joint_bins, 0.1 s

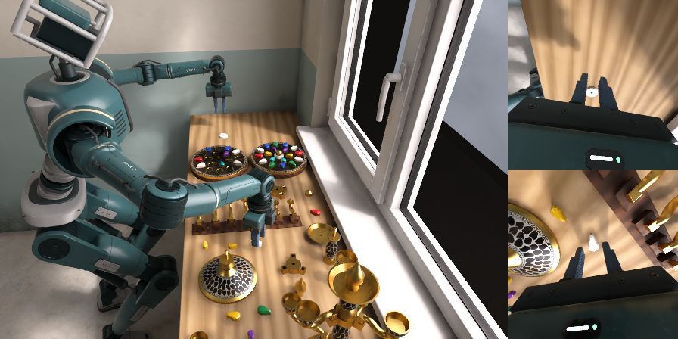R joints 89 66 -108 96 -92 72 -105, 446 -383 722, -1 0 -100, 71 70 -1, 34. L joints 68 46 -60 70 -109 97 88, 554 364 783, 1 -1 -100, 94 -35 1, 21. Torso joints 261. Base. Camera 158 -1090 1505, 30 76 -57, 93 -36 0

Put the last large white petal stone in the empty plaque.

127 128 128 128 128 127 128 78 128 128 128 128 128 128 128 49 128 128 128 128
